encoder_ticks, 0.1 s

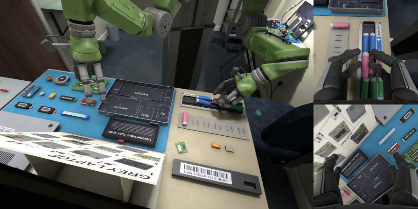R joints 52 -24 67 84 121 146 -130, 333 -518 1027, 17 -21 -96, -94 -34 -9, 126, tips 18 -74 147, 18 74 147, -18 74 147, -18 -74 147. L joints -16 -19 45 74 83 -131 46, 364 -34 883, -25 -52 -82, -90 43 0, 24, tips 18 20 147, 18 -20 147, -18 -16 148, -18 14 147. Torso joints 776. Base. Camera 709 -392 1337, -63 15 -76, 23 97 1
2638,1779,2813,3006,3430,3711,571,126,18,-74,147,18,74,147,-18,74,147,-18,-74,147,1864,1834,2561,2892,2996,560,2569,24,18,20,147,18,-20,147,-18,-16,148,-18,14,147,776,0,0,2048

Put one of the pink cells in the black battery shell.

2638,1781,2797,3013,3440,3698,581,126,18,-74,147,18,74,147,-18,74,147,-18,-74,147,1863,1833,2556,2879,2974,588,2541,24,18,20,147,18,-20,147,-19,-11,147,-17,9,145,782,0,0,2048
